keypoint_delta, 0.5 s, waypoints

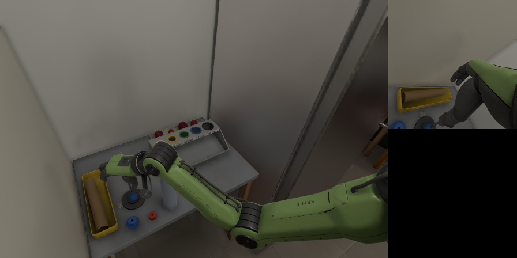R -218 560 409, -21 95 22, -94 -26 21, 77, tips 15 1 124, 24 93 125, 6 93 125, -10 40 66. Base. Camera 813, 1 64 77, 100 -2 0

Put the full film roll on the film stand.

R571476551474494397516513487t500500500i500500500m500500500r500500500 B500500500
